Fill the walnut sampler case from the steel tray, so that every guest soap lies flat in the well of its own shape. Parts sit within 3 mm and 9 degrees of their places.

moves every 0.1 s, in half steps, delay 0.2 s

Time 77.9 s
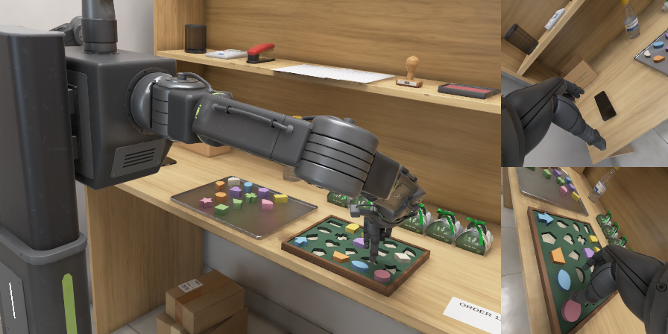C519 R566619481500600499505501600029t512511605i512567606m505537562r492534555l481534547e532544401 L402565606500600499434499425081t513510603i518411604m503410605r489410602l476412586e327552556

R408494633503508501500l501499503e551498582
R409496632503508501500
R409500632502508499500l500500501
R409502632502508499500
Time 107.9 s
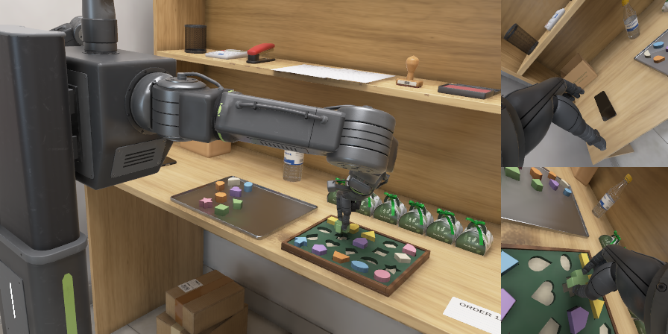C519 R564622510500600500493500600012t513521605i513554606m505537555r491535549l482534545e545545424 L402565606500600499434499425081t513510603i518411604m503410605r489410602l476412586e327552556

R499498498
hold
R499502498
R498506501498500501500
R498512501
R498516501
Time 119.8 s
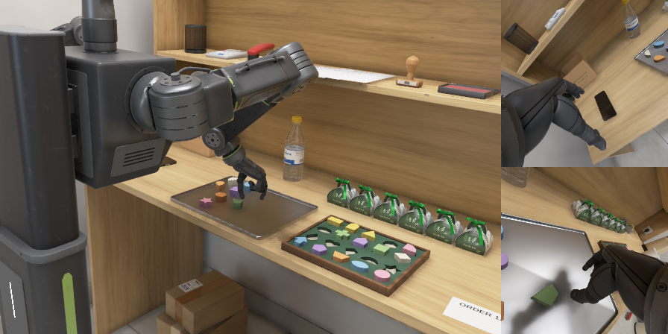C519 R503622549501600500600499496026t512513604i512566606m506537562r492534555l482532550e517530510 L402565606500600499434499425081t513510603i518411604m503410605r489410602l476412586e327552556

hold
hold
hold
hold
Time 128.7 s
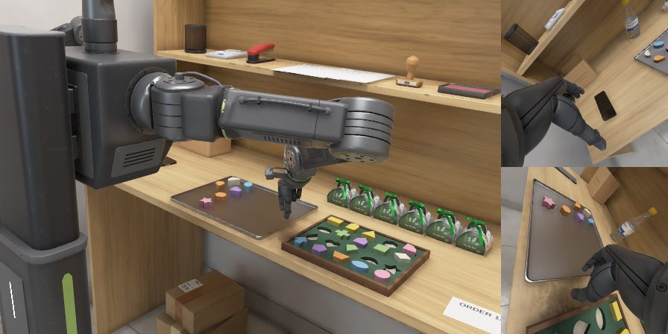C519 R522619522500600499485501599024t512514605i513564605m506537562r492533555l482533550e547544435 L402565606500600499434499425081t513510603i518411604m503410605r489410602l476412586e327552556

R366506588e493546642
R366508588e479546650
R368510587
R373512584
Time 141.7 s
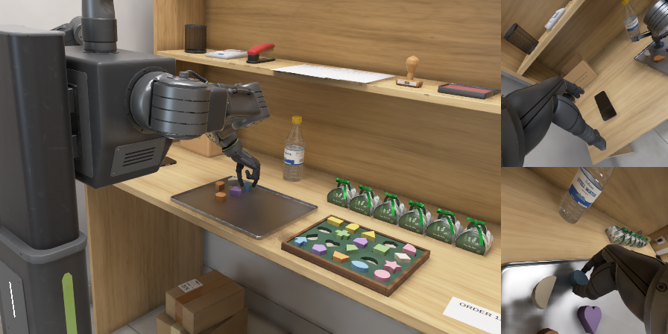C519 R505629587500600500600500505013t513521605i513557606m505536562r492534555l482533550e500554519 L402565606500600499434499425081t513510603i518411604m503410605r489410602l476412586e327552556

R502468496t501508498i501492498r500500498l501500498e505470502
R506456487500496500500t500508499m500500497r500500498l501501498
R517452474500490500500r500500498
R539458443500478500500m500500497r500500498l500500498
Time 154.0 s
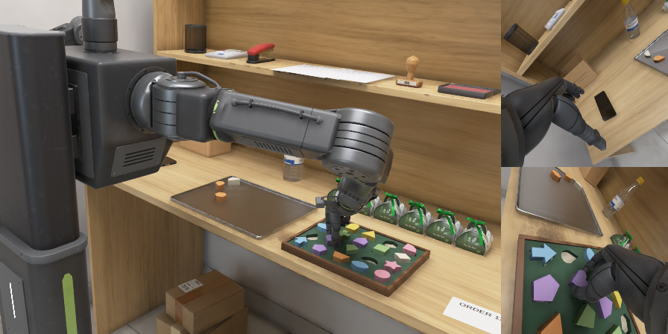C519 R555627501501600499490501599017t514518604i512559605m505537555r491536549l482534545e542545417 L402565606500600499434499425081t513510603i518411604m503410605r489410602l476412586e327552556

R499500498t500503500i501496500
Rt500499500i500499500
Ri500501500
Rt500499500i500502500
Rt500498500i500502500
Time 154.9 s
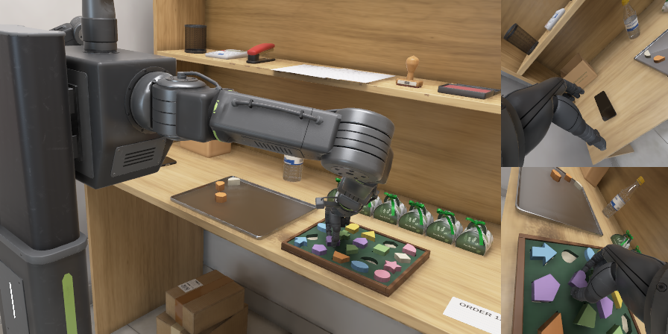C519 R555627501500600499490501599024t514513604i512564606m505537556r491535549l482534545e542545417 L402565606500600499434499425081t513510603i518411604m503410605r489410602l476412586e327552556

R478460517500502500500r500500502l501498503
R451466539500504500500m500500502r500500502
R425474563500506500500e519486542
R402482586500508500500m500500501r500500502l500500501
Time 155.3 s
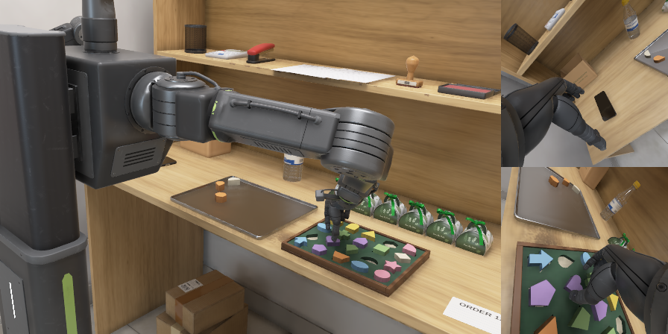C519 R553622502500600500490500600030t513510604i512569606m505537561r491534552l482532548e542544416 L402565606500600499434499425081t513510603i518411604m503410605r489410602l476412586e327552556

R388486598500508500500l500500501
R379490603501510502500r500500502l500500501
R377494604503510501500l500500501
R377498604503510501500
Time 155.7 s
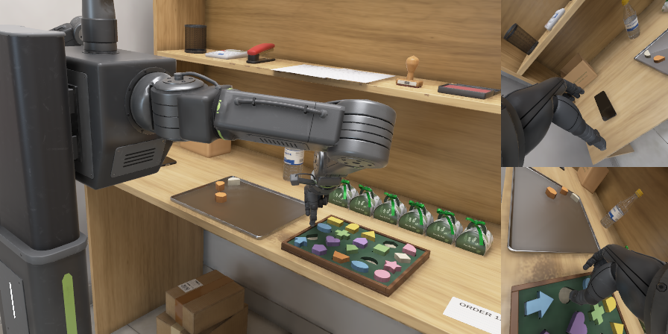C519 R536619519500600499495501600030t513510604i512569606m505536562r492534555l482532549e546543429 L402565606500600499434499425081t513510603i518411604m503410605r489410602l476412586e327552556

R377500604503510501500e506536637
R377502607503510501500e497536644
R378504606503510501500
R378508606502510499500
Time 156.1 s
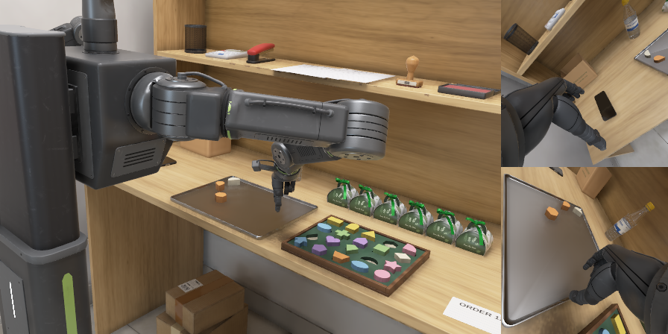C519 R518619534500600499500501600030t513510604i512569606m505537562r492534555l482532550e548548451 L402565606500600499434499425081t513510603i518411604m503410605r489410602l476412586e327552556

R379510603502510499500
R383512598502510499500e443542643
R395514590503510501500e438538625
R418520567e447530592
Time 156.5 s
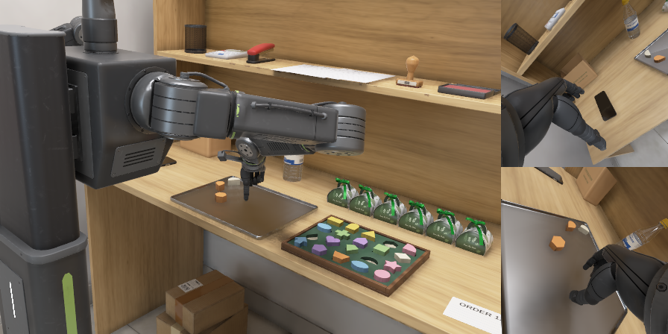C519 R499620552500600499505501600030t513510604i512569606m505537562r492534555l482532550e542555475 L402565606500600499434499425081t513510603i518411604m503410605r489410602l476412586e327552556

R447522544501506502500
R475518521
hold
R497504499
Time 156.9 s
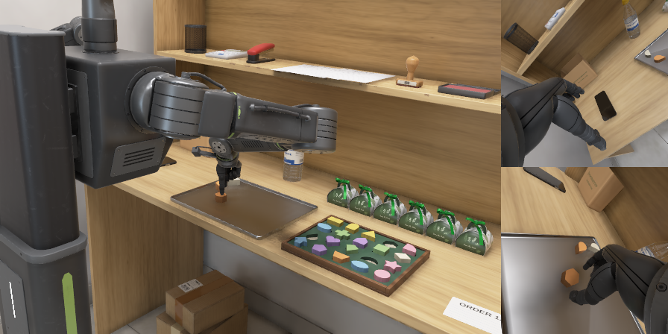C519 R485624563500600500509500600030t513510604i512569606m505537562r492534555l482532550e535560488 L402565606500600499434499425081t513510603i518411604m503410605r489410602l476412586e327552556

hold
hold
hold
R501498497
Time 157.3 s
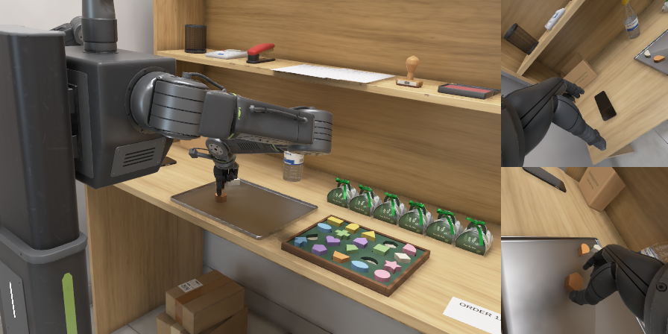C519 R485625564500600500510500600030t513510604i512569606m505537562r492534555l482532550e534560489 L402565606500600499434499425081t513510603i518411604m503410605r489410602l476412586e327552556

hold
R502498496
R502498496
R502498496
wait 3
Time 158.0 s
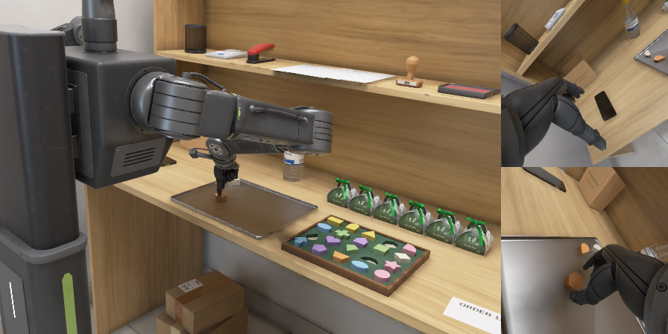C519 R485624564500600500510500600030t513510604i512569606m505537562r492534555l482532550e535560488 L402565606500600499434499425081t513510603i518411604m503410605r489410602l476412586e327552556

R499512498t499506501i500495500
R499522498
R499526498t500505500i501495500
R501518497t500505500i500494500
R501510497t500505500i500494500
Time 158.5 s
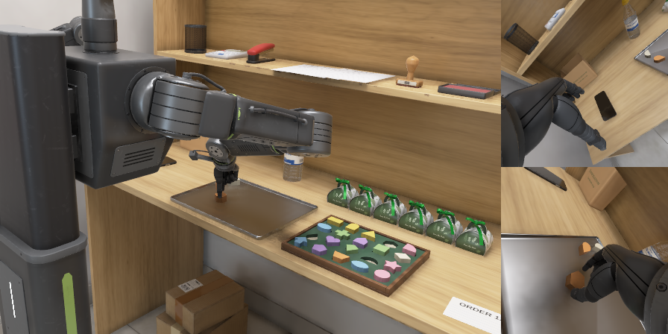C519 R485627564500600500510500600022t512516605i513564606m505537562r492534555l482532550e534562488 L402565606500600499434499425081t513510603i518411604m503410605r489410602l476412586e327552556

Rt500504500i500494500
Rt500501500i500498500
Rt501505499i501494499r500500499
Rt501507498i501492498m500500497r500500497l501501498
R501496497t501508498i501491498
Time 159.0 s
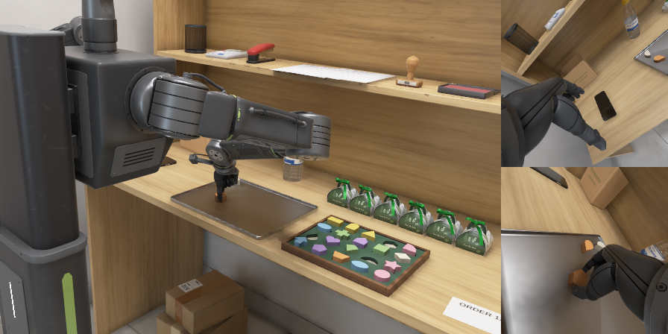C519 R485628564500600500510500600016t513519605i513560606m505536562r492534555l482532550e534563488 L402565606500600499434499425081t513510603i518411604m503410605r489410602l476412586e327552556

R501484497t500508498m500500497l501500498
R502468496m500500497r500500498l500500498
R509456492t500508499r500500498l500500498
R525452483
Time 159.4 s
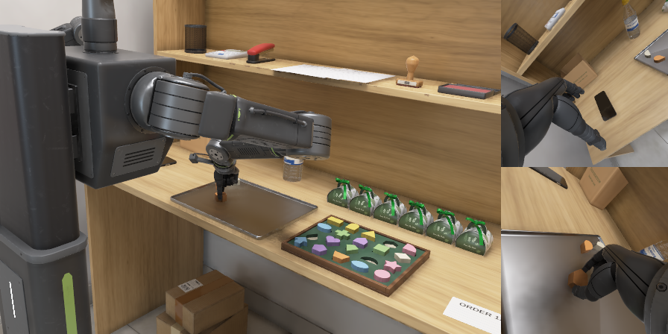C519 R485626564500600500510500600016t512519604i513559605m505537558r492534552l482533547e534562488 L402565606500600499434499425081t513510603i518411604m503410605r489410602l476412586e327552556

R555460467m500500498r500501498l500501498e538458453
R589470450
R616480432
R633486422
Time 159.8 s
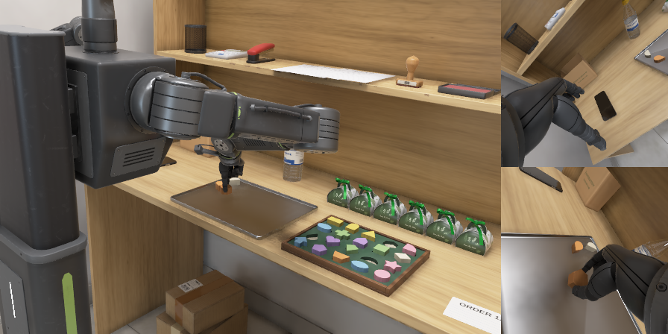C519 R492620560500600500510500600016t512519605i513559605m505537556r492535550l482534545e540556481 L402565606500600499434499425081t513510603i518411604m503410605r489410602l476412586e327552556

R640488418500498500500e543462372
R642492417e532460374
R642494417e521458380
R642494417
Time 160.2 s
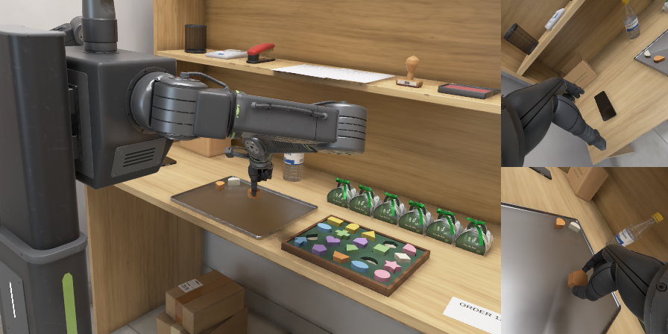C519 R517618545500600500509500600016t512519605i513559605m505537555r492535549l482534545e547550460 L402565606500600499434499425081t513510603i518411604m503410605r489410602l476412586e327552556

R643496416
R643498416
R643500416
R643500419
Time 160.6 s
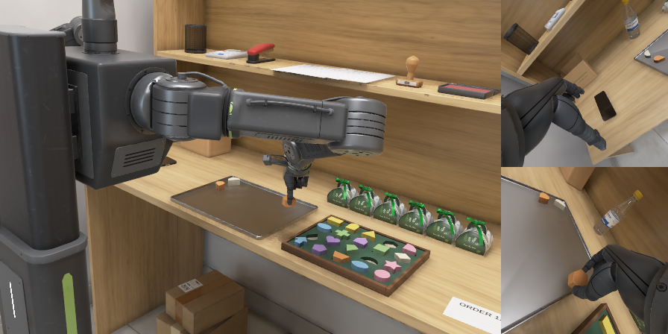C519 R541618531499600500509500600016t512519605i513559605m505537555r492535549l482534545e548545442 L402565606500600499434499425081t513510603i518411604m503410605r489410602l476412586e327552556

R643502419
R643504419
R642506417e493508467
R640508418
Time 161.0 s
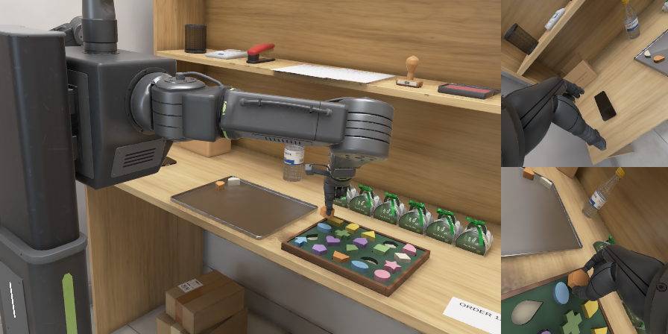C519 R561618520499600500509500600016t512519605i513559605m505537555r492535549l482534545e546544430 L402565606500600499434499425081t513510603i518411604m503410605r489410602l476412586e327552556

R635508421
R623510428
R593514445
R562516463
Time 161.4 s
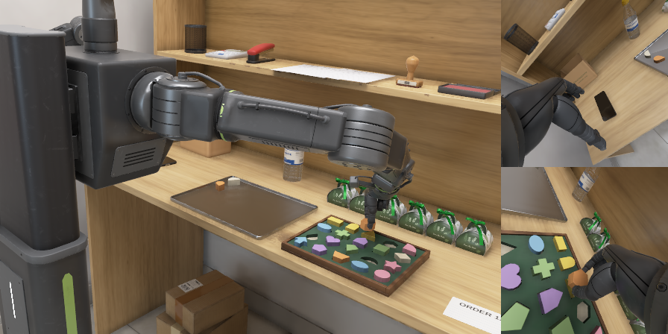C519 R584620507499600500509500600016t512519605i513559605m505537555r492535549l482534545e546547428 L402565606500600499434499425081t513510603i518411604m503410605r489410602l476412586e327552556

R530512480
R512506493t502508498r500501499
hold
hold
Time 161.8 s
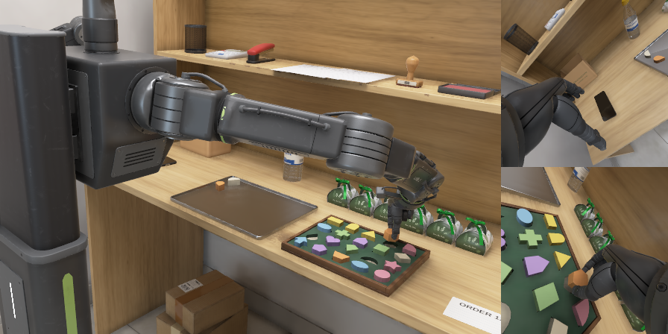C519 R592622502499600500509500600016t513519605i513559605m505537555r492535549l482534544e546549429 L402565606500600499434499425081t513510603i518411604m503410605r489410602l476412586e327552556

hold
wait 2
R497498499
R496500500
hold
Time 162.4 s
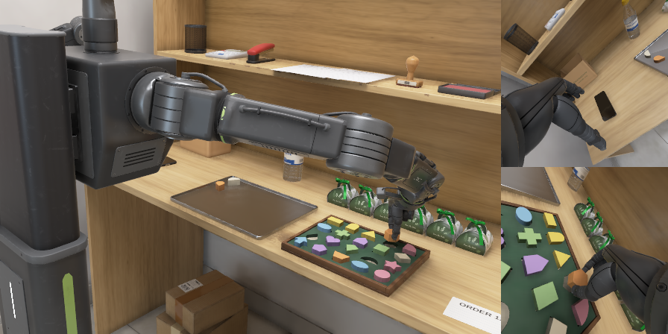C519 R592622502500600500509500600016t514519604i513559605m505537555r492536549l482534544e546549429 L402565606500600499434499425081t513510603i518411604m503410605r489410602l476412586e327552556

hold
hold
R501504497
R501508497t500508499
R501514497501498502500
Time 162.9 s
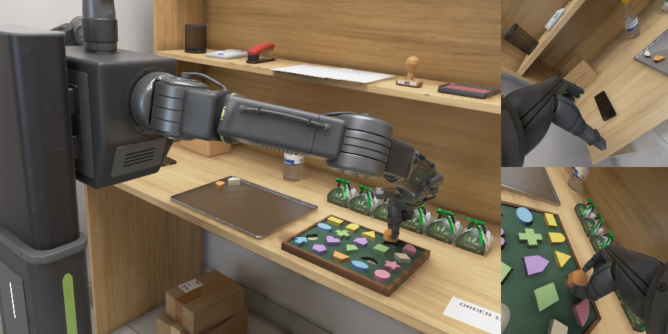C519 R592622502500600500509500600016t514519604i513559605m505537555r492536549l482534544e546549429 L402565606500600499434499425081t513510603i518411604m503410605r489410602l476412586e327552556

R501518497
R499520498
R499522498
hold
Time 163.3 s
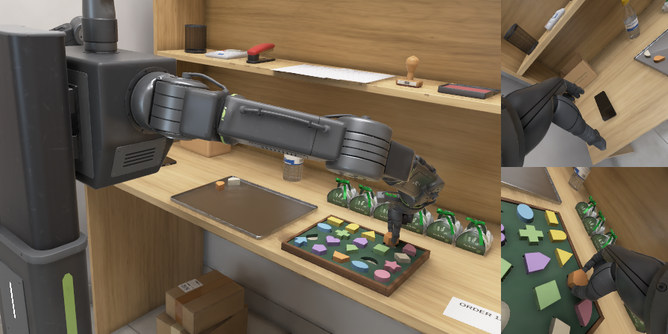C519 R592625502499600500508500600016t513519605i513559605m505537555r492536549l482534544e546551430 L402565606500600499434499425081t513510603i518411604m503410605r489410602l476412586e327552556

hold
hold
R499500498
hold
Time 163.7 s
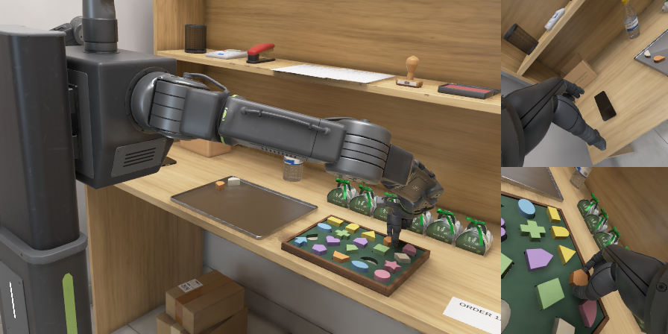C519 R592627502499600500508500600016t513519605i513559605m505537555r492536549l482534544e546552431 L402565606500600499434499425081t513510603i518411604m503410605r489410602l476412586e327552556

hold
Rt500504499i500496499
R499500498t500501500i500499500
Rt500499500i500501500
Rt500498500i500502500
Rt500498500i500502500
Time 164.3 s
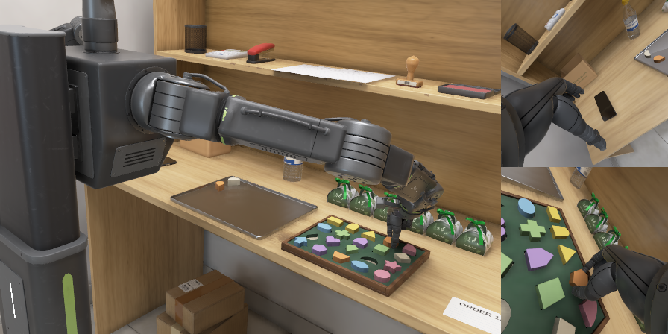C519 R592628502499600500508500600017t513518605i512560606m505537555r492536549l482534544e546552431 L402565606500600499434499425081t513510603i518411604m503410605r489410602l476412586e327552556

R500496500t500497500i500503500
R498484501499500498500t500494500i500506500m500500503r500499502l500500501
R497472502m500500505r500498503l500498502
R488462507499502498500t500497500m500500505r500499502l501498503
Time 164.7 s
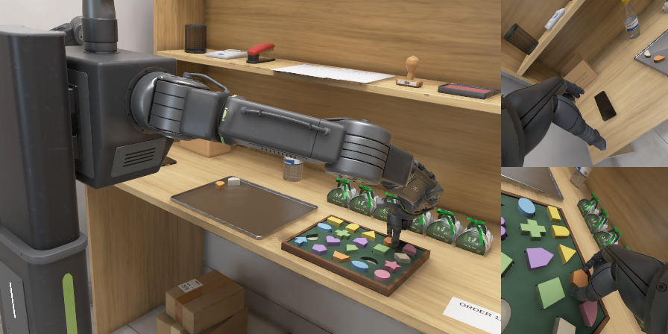C519 R592627502499600500508500600023t513514605i512564606m505536556r492535549l482534545e546552431 L402565606500600499434499425081t513510603i518411604m503410605r489410602l476412586e327552556

R475460517500506500500m500500504r500500502e498470485
R447466537500514500500r500500502e499462487
R419474560500520500500l500500501
R391484580500526500500r500500502l500500501
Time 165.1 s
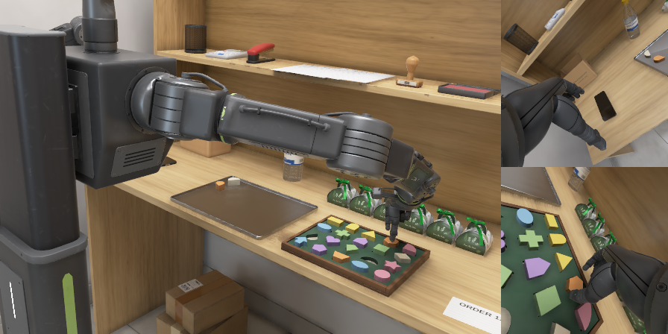C519 R589621505500600500511500599028t513511605i512567605m505536562r492534552l483532547e546548429 L402565606500600499434499425081t513510603i518411604m503410605r489410602l476412586e327552556

R376488593500530500500l500500501
R367492598501532502500r500500502l500500501
R365492599503532501500
R367494598503532501500
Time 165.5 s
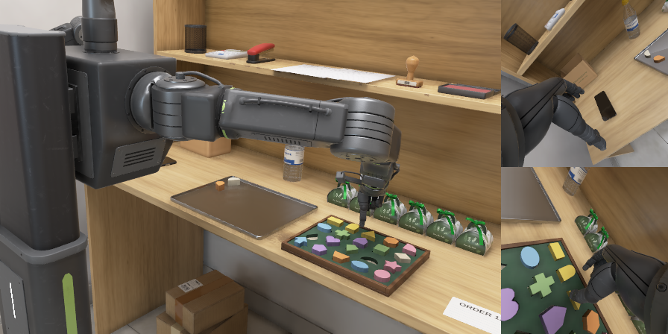C519 R568619521500600499529501596028t513511605i512567605m505536562r492534555l482532549e547542433 L402565606500600499434499425081t513510603i518411604m503410605r489410602l476412586e327552556

R368494600502534499500l500501501
R369496602502534499500e503522611
R368498600502534499500e495528625
R368500600502534499500e486524637
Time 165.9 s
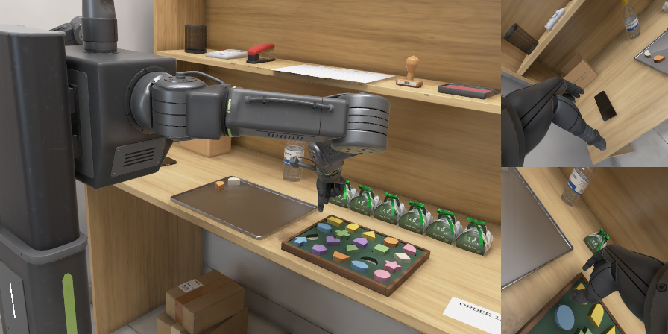C519 R549619536500600499544501590028t513511605i512567605m505536562r492534555l482533550e549544446 L402565606500600499434499425081t513510603i518411604m503410605r489410602l476412586e327552556

R367502598503534501500e472532645
R367504598502532499500e456534654
R367504598502532499500e442534653
R367506598502532499500e423512661
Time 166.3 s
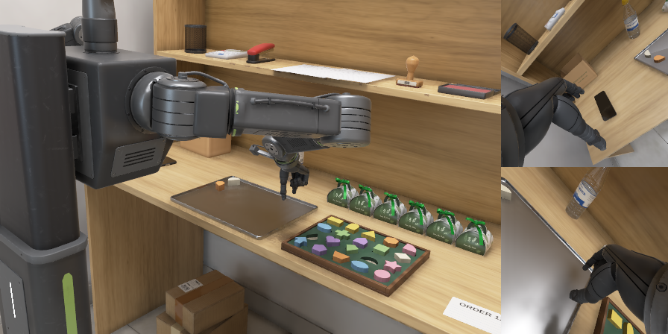C519 R528619553500600499560501580028t513511605i512567605m505536562r492534555l482533550e545549470 L402565606500600499434499425081t513510603i518411604m503410605r489410602l476412586e327552556

R367508598501532502500e405488662
R367508598502532499500e384478660
R369506597502532499500e371494642
R375508592502530499500e368524616
